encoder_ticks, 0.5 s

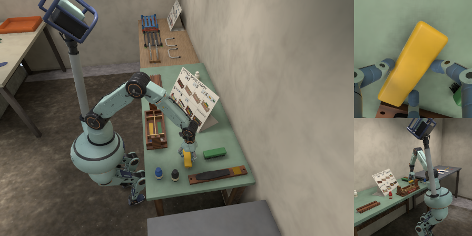R joints 42 34 95 10 44 -24, 372 -359 51, 1 0 -100, 91 -42 1, 58, tips 0 -38 147, 31 19 147, -31 20 147. Torso joints 226. Base. Camera -24 -955 1139, 32 61 -73, 88 -47 -1
2530,2433,3129,2161,2547,1770,58,0,-38,147,31,19,147,-31,20,147,226,0,0,2048

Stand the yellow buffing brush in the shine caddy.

2520,2360,3195,2164,2524,1778,41,0,-29,145,26,13,145,-26,13,145,226,0,0,2048
